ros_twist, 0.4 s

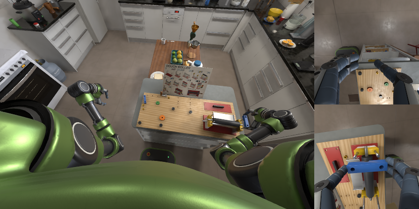R 429 -597 1104, 0 0 -100, -100 4 0, 85, tips 0 -50 145, 12 51 147, -12 52 147. L 433 439 1162, 0 0 -100, 99 -14 0, 35, tips 0 26 145, 12 -26 146, -12 -26 146. Base. Head 8 62. Camera 97 8 1825, 46 6 -88, 13 -99 0

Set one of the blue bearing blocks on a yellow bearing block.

right_twist: {linear: {x: 0.000, y: -0.033, z: -0.005}, angular: {x: 0.04, y: 0.01, z: 0.00}}
right_gripper: {position: 0.070}
right_thumb: {thumb_x: 0.000, thumb_y: 0.000, thumb_z: 0.000}
right_index: {index_x: 0.000, index_y: 0.000, index_z: 0.000}
right_middle: {middle_x: 0.000, middle_y: 0.000, middle_z: 0.000}
left_twist: {linear: {x: 0.000, y: 0.001, z: 0.000}, angular: {x: 0.00, y: 0.00, z: 0.00}}
left_gripper: {position: 0.035}
left_thumb: {thumb_x: 0.000, thumb_y: 0.000, thumb_z: 0.000}
left_index: {index_x: 0.000, index_y: 0.000, index_z: 0.000}
left_middle: {middle_x: 0.000, middle_y: 0.000, middle_z: 0.000}
cmd_vel: {linear: {x: 0.000, y: 0.000}, angular: {z: 0.000}}
head: {pan: 0.00, tilt: 0.00}
